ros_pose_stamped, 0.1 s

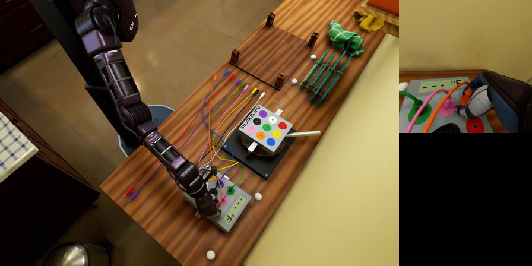R 512 -608 77, 39 15 -91, 34 -94 0, 13, tips 13 21 105, 13 57 105, 5 36 64, -8 33 56, -18 33 50. Base. Camera 476 -764 942, -7 46 -89, 99 12 -2
pose: {position: {x: 0.5116, y: -0.6081, z: 0.0768}, orientation: {x: -0.962, y: -0.170, z: -0.212, w: 0.038}}
gripper: {position: 0.0128}
thumb: {thumb_x: 0.0126, thumb_y: 0.0210, thumb_z: 0.1046}
index: {index_x: 0.0131, index_y: 0.0568, index_z: 0.1053}
middle: {middle_x: 0.0050, middle_y: 0.0360, middle_z: 0.0638}
ring: {ring_x: -0.0083, ring_y: 0.0334, ring_z: 0.0556}
little: {little_x: -0.0181, little_y: 0.0332, little_z: 0.0500}
base: {forward: 0.0000, left: 0.0000, turn_left: 0.000}

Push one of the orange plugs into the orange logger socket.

pose: {position: {x: 0.5180, y: -0.6045, z: 0.0913}, orientation: {x: -0.961, y: -0.174, z: -0.211, w: 0.039}}
gripper: {position: 0.0132}
thumb: {thumb_x: 0.0127, thumb_y: 0.0223, thumb_z: 0.1046}
index: {index_x: 0.0134, index_y: 0.0569, index_z: 0.1053}
middle: {middle_x: 0.0047, middle_y: 0.0384, middle_z: 0.0677}
ring: {ring_x: -0.0084, ring_y: 0.0333, ring_z: 0.0555}
little: {little_x: -0.0176, little_y: 0.0333, little_z: 0.0493}
base: {forward: 0.0003, left: 0.0000, turn_left: 0.001}
